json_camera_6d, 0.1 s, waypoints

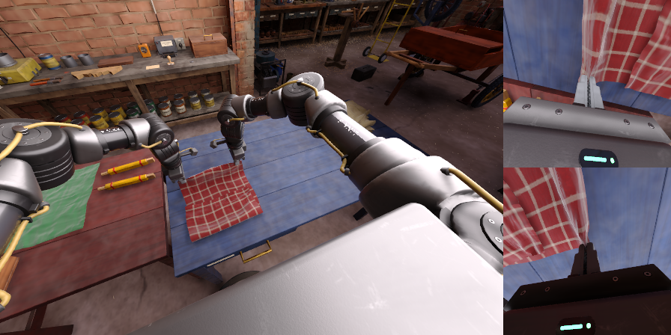R -71 -26 787, -2 57 82, -37 -77 52, 2. L -296 53 722, -3 57 82, 37 77 -52, 2. Base. Camera 1455, 0 -63 -78
{"right": {"position": [-0.071, -0.026, 0.787], "rotation": [-0.927, 0.296, -0.230, -0.374, -0.767, 0.522], "gripper": 0.002}, "left": {"position": [-0.296, 0.053, 0.722], "rotation": [0.927, -0.287, 0.240, 0.372, 0.768, -0.521], "gripper": 0.002}, "base": [0.000, 0.000, 0.000]}

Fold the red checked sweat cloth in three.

{"right": {"position": [-0.064, -0.021, 0.766], "rotation": [-0.928, 0.294, -0.231, -0.373, -0.777, 0.507], "gripper": 0.000}, "left": {"position": [-0.289, 0.060, 0.700], "rotation": [0.927, -0.288, 0.239, 0.372, 0.781, -0.502], "gripper": 0.002}, "base": [0.000, 0.000, -0.001]}
